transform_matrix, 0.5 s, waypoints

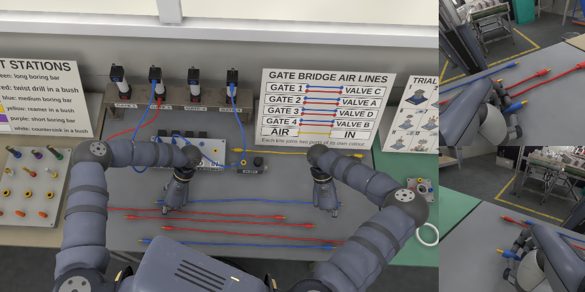R 392 -418 25, 0 -40 -91, -100 2 -1, 2, tips 18 34 106, 18 58 107, 6 45 62, -10 43 55, -22 42 50. L 381 160 3, 1 41 -91, 100 -2 0, 9, tips 18 -30 106, 18 -65 108, 7 -44 72, -10 -40 63, -22 -39 57. Base. Camera 82 -48 1191, 40 2 -92, 5 -100 0
right matrix: -0.020 -1.000 0.000 0.392 -0.915 0.018 -0.404 -0.418 0.404 -0.008 -0.915 0.025; gripper: 0.002; thumb: 0.018 0.034 0.106; index: 0.018 0.058 0.107; middle: 0.006 0.045 0.062; ring: -0.010 0.043 0.055; little: -0.022 0.042 0.050
left matrix: 0.015 1.000 0.011 0.381 0.914 -0.018 0.405 0.160 0.405 0.005 -0.914 0.003; gripper: 0.009; thumb: 0.018 -0.030 0.106; index: 0.018 -0.065 0.108; middle: 0.007 -0.044 0.072; ring: -0.010 -0.040 0.063; little: -0.022 -0.039 0.057
base: 0.000 0.000 0.000

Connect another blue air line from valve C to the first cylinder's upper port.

right gripper: 0.000; thumb: 0.019 0.042 0.101; index: 0.020 0.050 0.103; middle: 0.006 0.044 0.063; ring: -0.011 0.043 0.055
left matrix: -0.043 0.999 -0.021 0.363 0.913 0.048 0.405 0.129 0.406 -0.002 -0.914 0.042; gripper: 0.010; thumb: 0.017 -0.029 0.106; index: 0.018 -0.064 0.108; middle: 0.007 -0.044 0.074; ring: -0.010 -0.041 0.066; little: -0.021 -0.039 0.060
